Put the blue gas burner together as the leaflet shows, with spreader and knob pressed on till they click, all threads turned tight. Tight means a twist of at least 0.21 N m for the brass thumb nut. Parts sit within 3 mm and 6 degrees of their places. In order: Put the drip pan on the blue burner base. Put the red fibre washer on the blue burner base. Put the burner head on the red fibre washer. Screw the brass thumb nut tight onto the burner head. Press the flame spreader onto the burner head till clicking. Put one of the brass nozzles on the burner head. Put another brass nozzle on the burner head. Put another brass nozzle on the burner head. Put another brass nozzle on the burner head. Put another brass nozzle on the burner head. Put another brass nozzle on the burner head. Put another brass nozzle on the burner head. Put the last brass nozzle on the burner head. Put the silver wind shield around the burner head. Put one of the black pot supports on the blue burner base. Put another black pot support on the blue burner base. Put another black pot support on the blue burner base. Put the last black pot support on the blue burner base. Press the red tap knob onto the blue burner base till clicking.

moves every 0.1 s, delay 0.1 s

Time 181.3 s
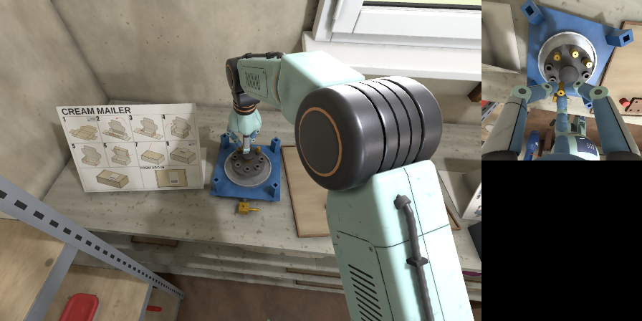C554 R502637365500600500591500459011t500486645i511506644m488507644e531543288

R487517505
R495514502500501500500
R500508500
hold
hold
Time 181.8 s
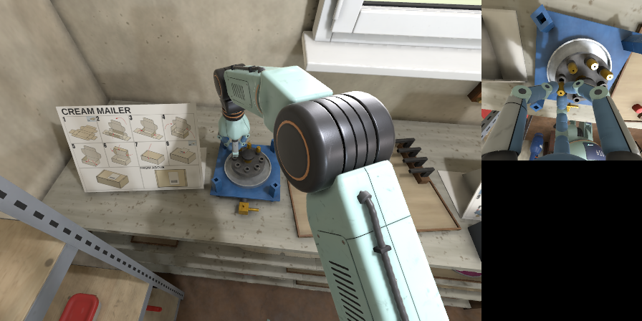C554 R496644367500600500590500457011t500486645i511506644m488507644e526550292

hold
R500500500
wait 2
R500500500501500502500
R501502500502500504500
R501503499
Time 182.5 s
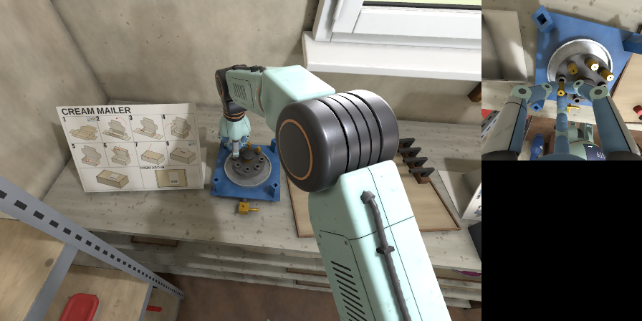C554 R496645367497600502590503457011t500486645i511506644m488507644e527549292

R500504499
R499505500500500501500
R500506500
R501505500
R500505500
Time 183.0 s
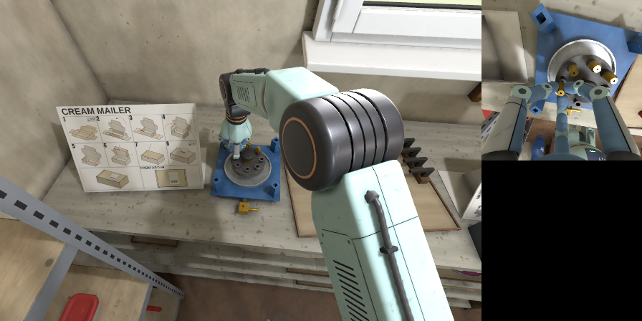C554 R496647367496600502590505457011t500486645i511506644m488507644e527549292

R500505500
R500505500
R500504500
R500504500t500508496i491496496m508494496
R500504500
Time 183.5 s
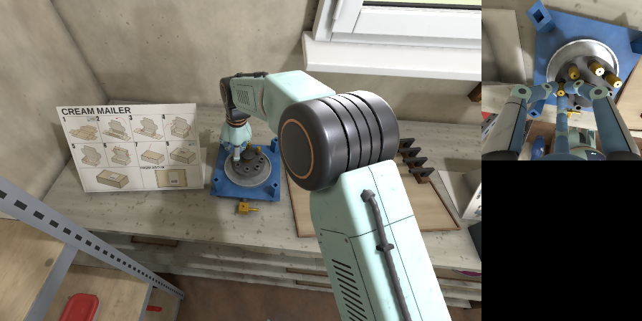C554 R496650367496600502590505457011t500486645i511506644m488507644e527551293

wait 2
Rt500506497i494497497m506495497
Rt500502499i498499499m502498499
Rt500499500i501501500m499501500
Rt500497500i502501500m498501500
Rt500498500i502501500m498501500
hold
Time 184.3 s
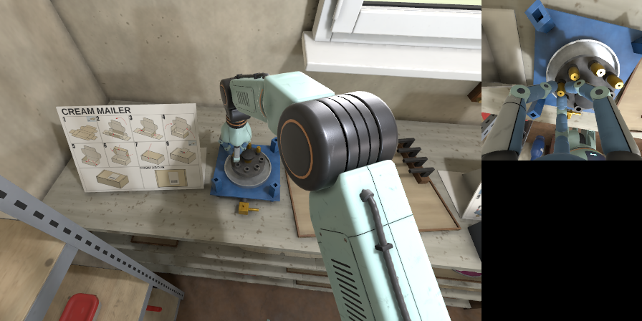C554 R496651367496600502590505457015t500483645i512507645m486508645e527551293

R500499500
R500493500t500499501i503502501m499501501
R501486499t500498501i504502501m498501501
R511481496t500497501m497502501
R523480491i503501501
R538485486m498501501
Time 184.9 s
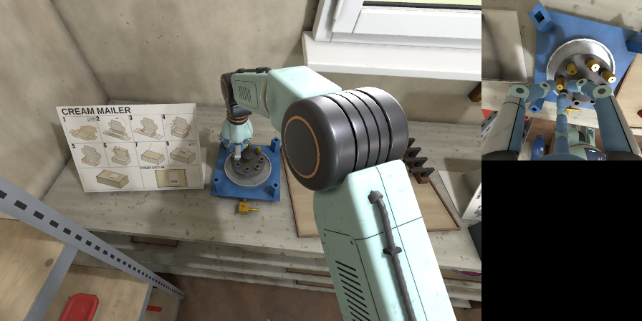C554 R498645366496600502590505457021t500481646i516509646m484509646e529547291

R550492481500500499500
R556498479
R557501479499500499500
R557504479
R557505478
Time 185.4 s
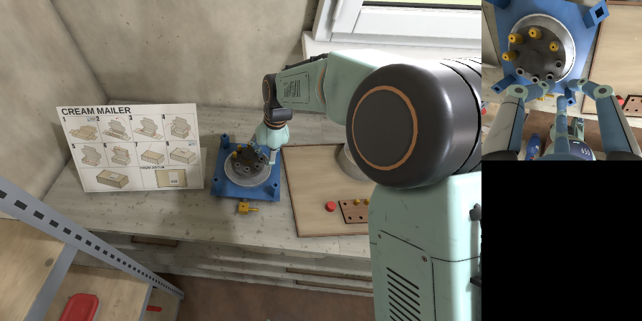C554 R525642356496600502590504457025t500480646i517510646m482510647e542534283

R558505478
R558505478499500498500
R557505478
R556505479
R556505479
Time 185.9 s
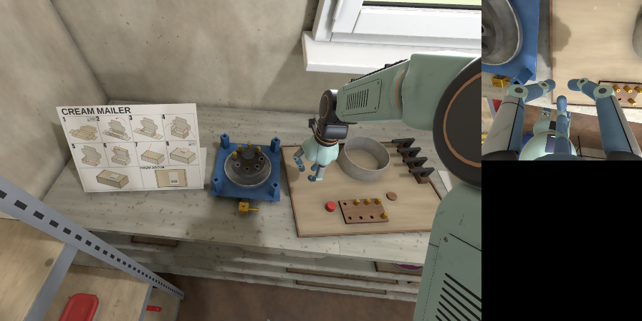C554 R556645343497600501590503457025t500480646i517510646m482510647e556527276

R557505478
R557505478500500498500
R556506478
R557508478499500499500
R555511479499500499500
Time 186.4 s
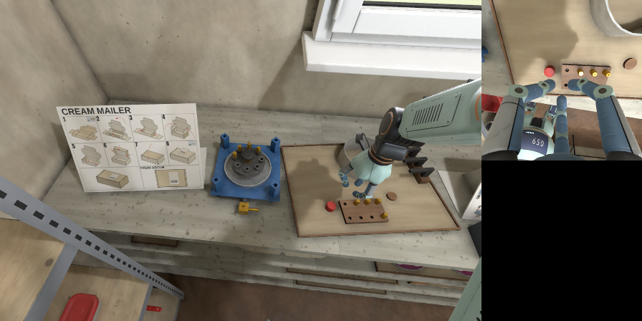C554 R590648329498600501590502457025t500480646i517510646m482510647e572526270

R552515481
R545520483
R533523487
R520525492
R510521496
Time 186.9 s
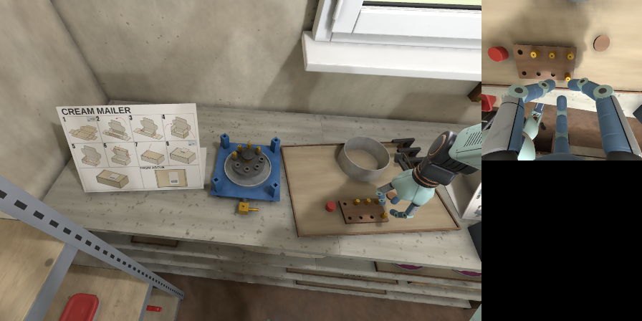C554 R613657320498600501590502457025t500480646i517510646m482510647e583531271

R503515498500500499500
R500507500
hold
hold
hold
hold
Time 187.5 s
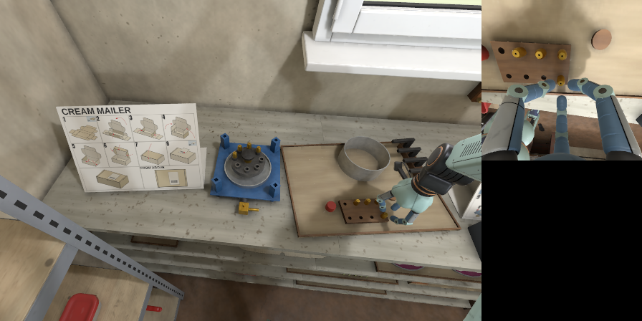C554 R615664319499600501590501457025t500480646i517510646m482510647e586534274

R499505501499500499500
R498510501
R499513501
R500514500m501500500
R500511500t500504499i495498498m505497498
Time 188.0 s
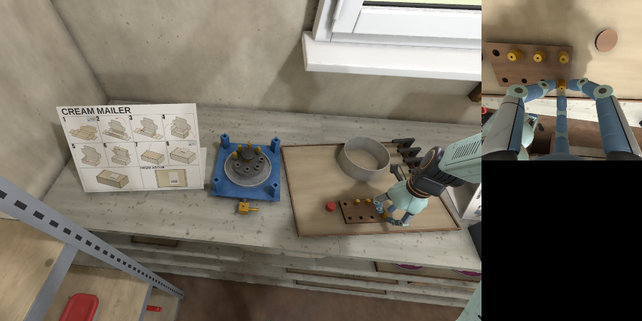C554 R615668320500600499590500457025t500480646i517510646m482510647e586537276

R500506500t500500501i500501500m501500500
R500503500t500504499i495497498m505497498
Rt500499500i502501501m499501501
R500500500i501500501
Rt500504500i499499501m502499501
Rt500504501i497498501
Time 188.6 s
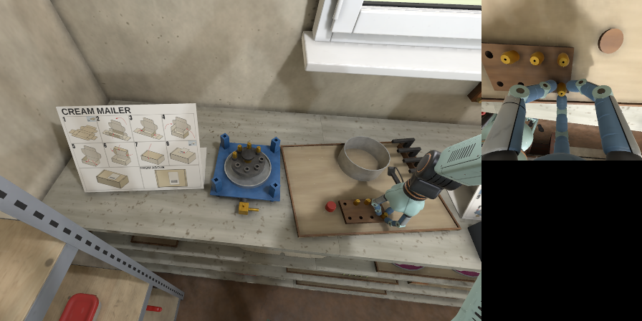C554 R615671320500600500590500457020t500482646i516509646m485509646e587539277

Rm504497500
Rt500504500i496498500m504497500
Rt500506500i495497500m502499500
Rt500503498i496498498m503498498
Rt500506496i492495495m509495495
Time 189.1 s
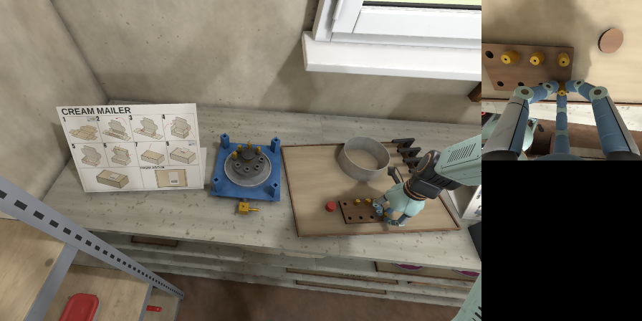C554 R615671320500600500590500457013t500486647i513507647m487507647e587539277

Rt500510494i487492491m514492491
Rt500507496i491494494m510495494
Rm510495495
Rt500507497
hold
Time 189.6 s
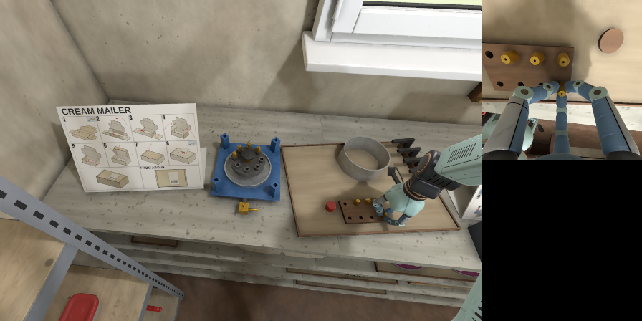C554 R615671320500600500590500457011t500487646i512507646m488506646e587539277

hold
R500493500
R499485501
R491476504500501500500
R481470508500503500500
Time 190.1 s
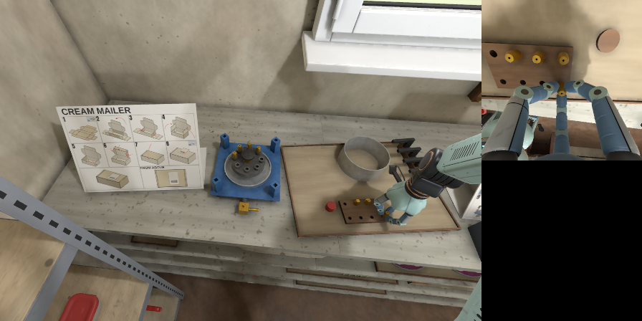C554 R614666320500600500590500457011t500487646i512507646m489507646e585535275

R467470515500504500500
R455473521500505500500
R449477524500506500500
R445481525500507501500t500508496i490495495m510494494
R445485524500507501500t500509495i489494494m511493493
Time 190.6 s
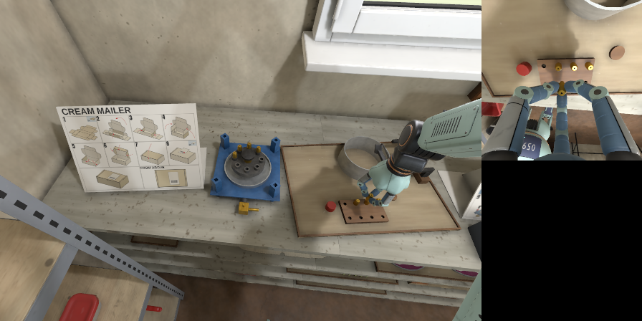C554 R596653329501600500586499450011t500487646i512506646m489507646e573528273

R444487525500508501500t500510495i488494494m512493493
R443488526500508501500i487493493m513493492
R443489526500508501500t500510495
R443490525500508501500
R443491526500507500500
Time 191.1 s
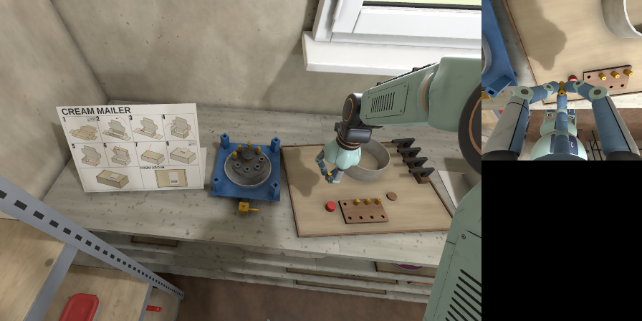C554 R565645343500600500578499437010t500487646i512506646m489507646e559528277

R444492526501507500500
R444493525501507501500
R445494524501506501500
R450497522500505501500
R458501519500505501500
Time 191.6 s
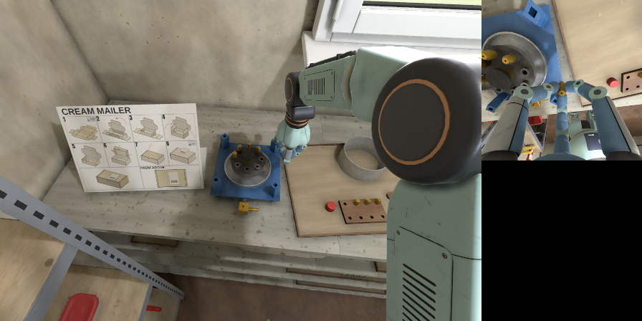C554 R534641357501600500569500428010t500487646i512506646m489507646e545535284

R468504514
R481508508501501501500m512492493
R492510504
R498506501
R500502500
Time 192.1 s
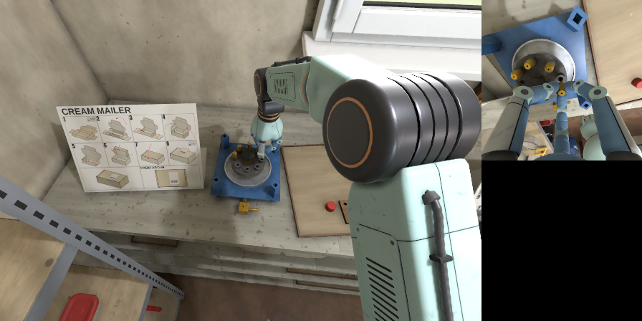C554 R519644364500600500565500424010t500487646i512506646m489507646e538542289

hold
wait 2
R500501500
R499502499
R499504499
R499505500
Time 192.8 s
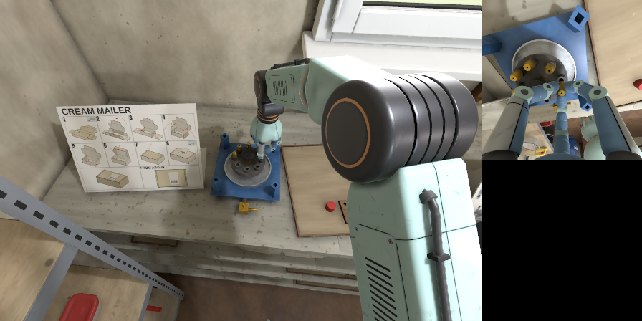C554 R519645364499600501565501424010t500487646i512506646m489506646e538542290

R500505500
R500505500
R500505500
R500506500
R500505500
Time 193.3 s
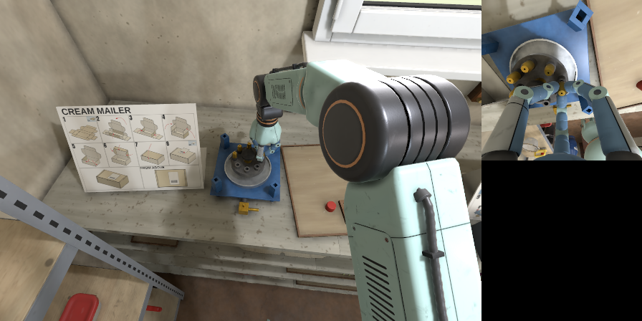C554 R519647364500600500566501424010t500487646i512506646m489506646e538543290

R500505500
R500505499
R500506499
R500504500
hold
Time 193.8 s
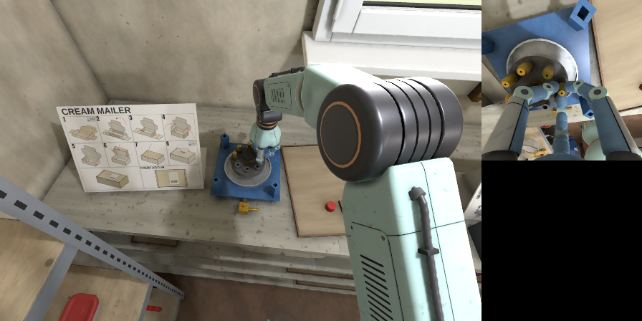C554 R519650364499600501566501424010t500487646i512506646m489506646e537545291

R500500500
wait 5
Rt500506497i493497496m507495496
Rt500501500i499500500m501499500
Rt500498500i502501500m498501500
Rt500496500i503502500m497502500
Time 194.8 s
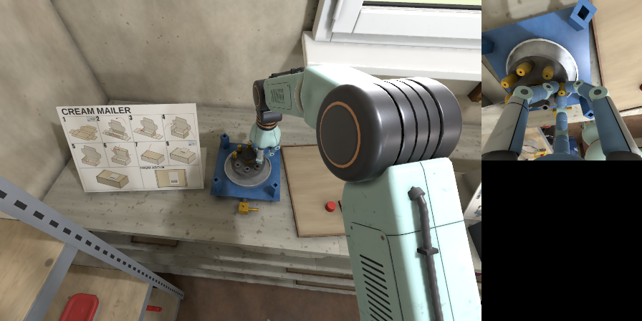C554 R519650364500600501566501424011t500486646i512507646m488507646e537545291

Rt500494500i505503500m495503500
Ri505503500m495503500
Ri503502500
hold
R500497500
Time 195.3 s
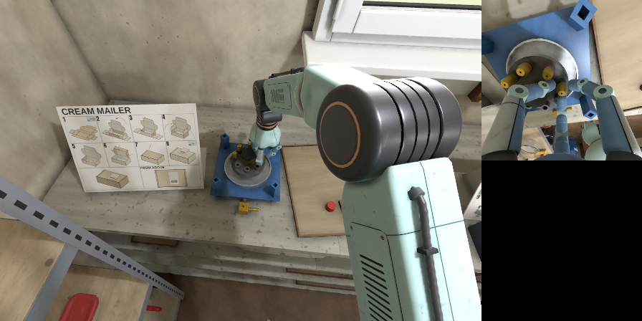C554 R519650364499600501566501424025t500480647i518510646m482510646e537545291

R500492500
R505487498
R515484494500499500500
R529486489500497500500
R542493484500495499500
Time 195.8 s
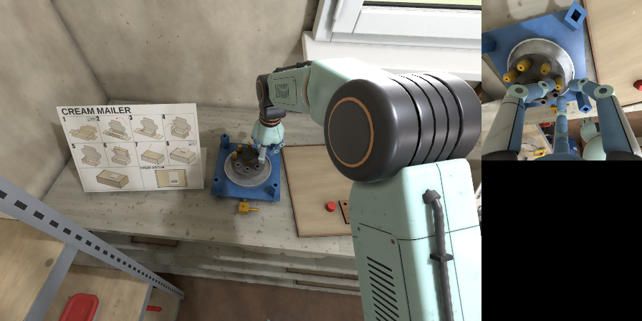C554 R523645362499600501566501425025t500480647i518510646m482510646e541539287

R551500480499493499500
R555504479499492500500
R555506479500492500500
R556506478500491499500
R555507478500491499500
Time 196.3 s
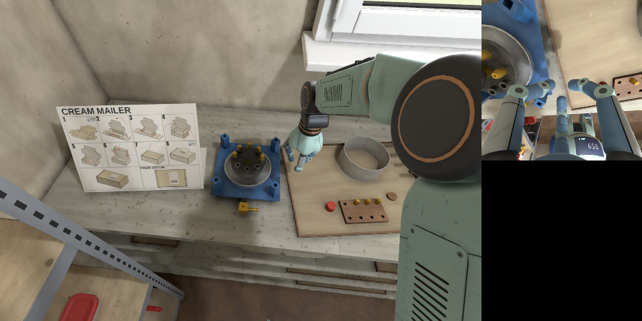C554 R549645352499600501575501434025t500480647i518510646m482510646e552532282

R555508478499491499500
R554509479499491499500
R553511479500491500500
R551514479500492500500
R546517481500493499500
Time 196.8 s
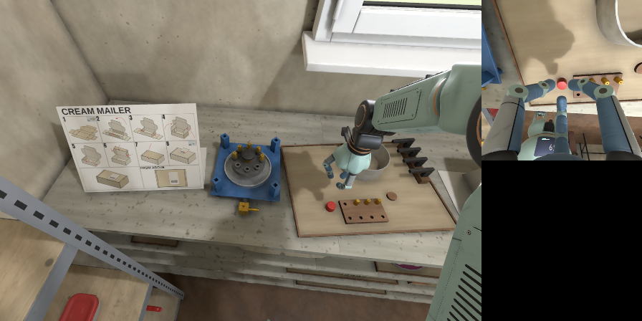C554 R579650339500600500585501448025t500480647i518510646m482510646e566530277

R537520485500494499500
R527522490499495499500
R516521494
R507517498500499499500
R502511499
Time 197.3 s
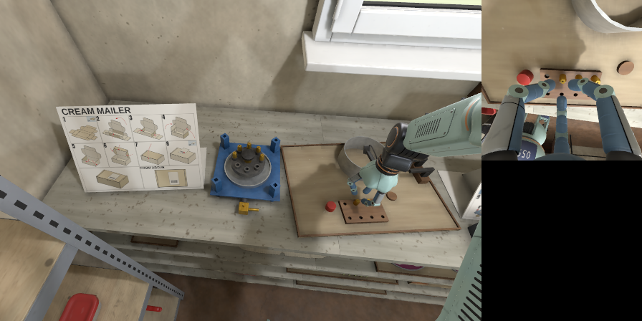C554 R596661332500600500590500457025t500480647i518510646m482510646e575534279

hold
hold
hold
hold
hold
R499505500
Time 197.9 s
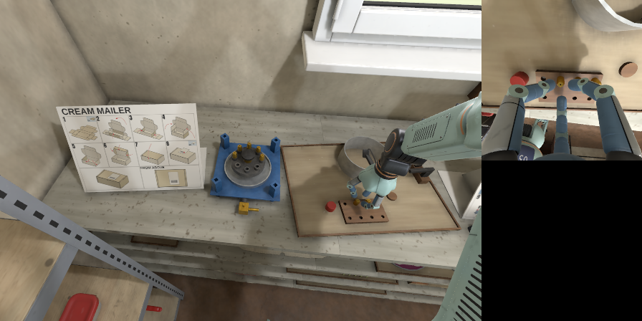C554 R597664332501600500590499457025t500480647i518510646m482510646e576536280

R498509499500500501500
R498512500
R500513500i501500500
R500510500t500504499i496498499m504498499
R500507500t500502500i499499500m502499500
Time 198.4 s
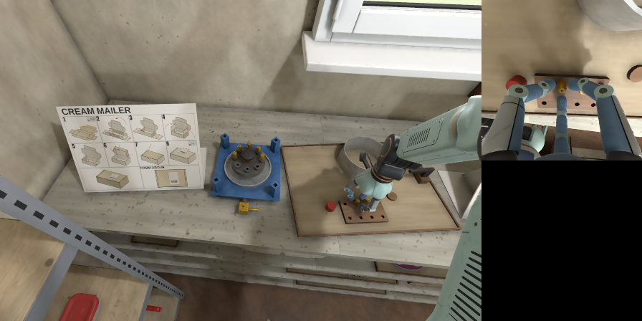C554 R597669331500600500590500457025t500480647i518510646m482510646e577539282

Rt500504498i496498498m504498498
Rt500499501i501501501m499501501
Rt500504501i498499501m503498501
Rt500503501m502499501
Rt500505500i497498500m504498500
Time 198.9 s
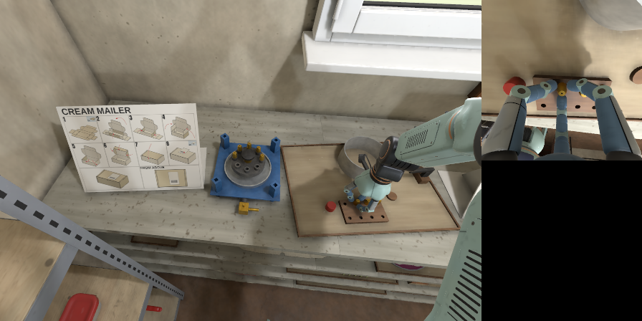C554 R597670332500600500590500457019t500484647i515509646m485509647e577540283

Rt500506500i496497500m505497500
Ri496497500
Rt500502499i499499499m502499499
Rt500505496i494497496m507496495
Rt500509494i489494493m512493492
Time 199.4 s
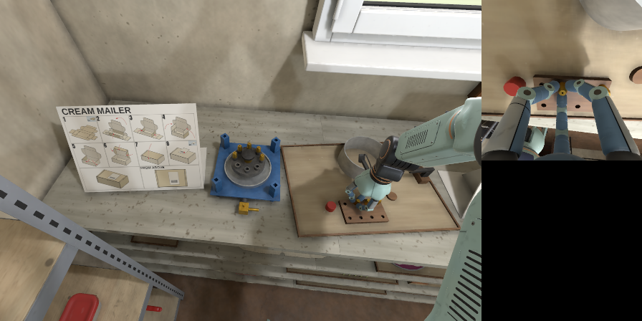C554 R597670332500600500590500457013t500487648i513508647m487508647e577540283

Rt500511494i486492492m514492491
hold
Ri487493493m513493493
hold
hold
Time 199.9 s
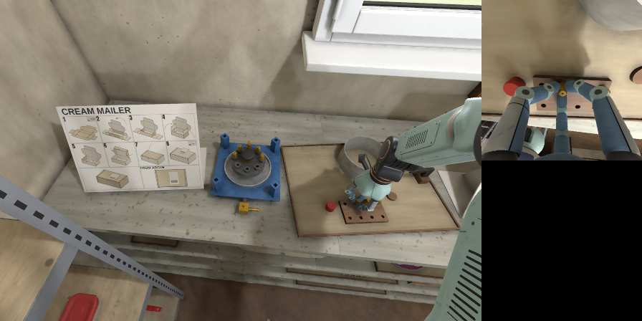C554 R597670332500600500590500457011t500488646i512507646m488507646e577540283

R500493500t500507497i492495496m509495496
R499485500
R493474501500498500500m509495495
R485467504500495500500
R471465508500492500500
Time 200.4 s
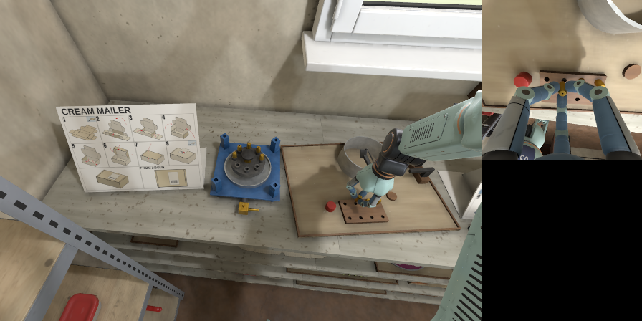C554 R593660332500600500592500460011t500488646i513507646m488507646e574533279

R457467511499490500500
R447472514499488500500t500508496i490494494m510494494
R443477515500487500500t500509495i488494493m512493493
R443482515500487501500t500510495i487493493m513493493
R441485516500487501500t500509496i489494494m511494494
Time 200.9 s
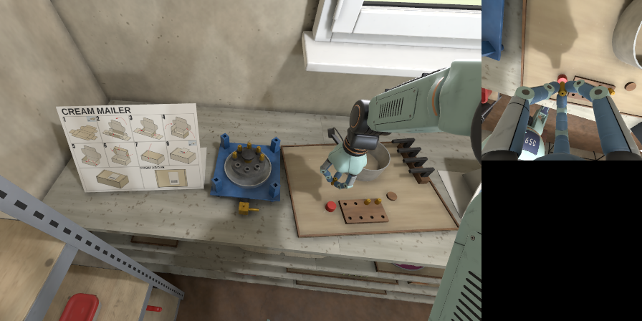C554 R565646340501600500598499482011t500488646i512507646m488507646e559527275

R441487516500486501500t500509495i488493493m513493493
R440489516500486500500t500508496i490494494m511494494
R440490515500486500500t500510495i488493493m513494493
R440492515500486501500t500507497i492495496m509496495
R440493516500487501500t500508497i490494495m511495495
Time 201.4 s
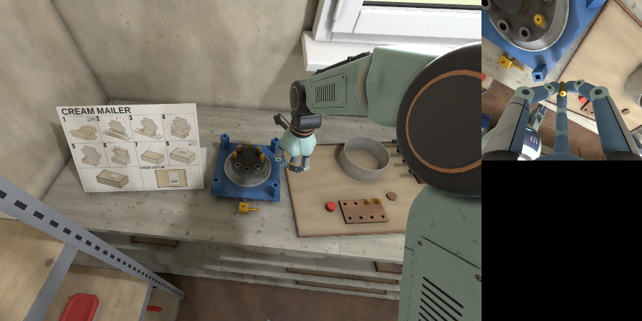C554 R532639349501600500600499509011t500488646i512507646m488507646e545529279

R441495516500488501500t500507497i492495496m509495495
R444498514501489501500t500508496i490494494m511494494
R448502513501490501500t500507496i491495495m509495495
R458507511500492500500
R468512508500494500500t500508496i490494494m511494494
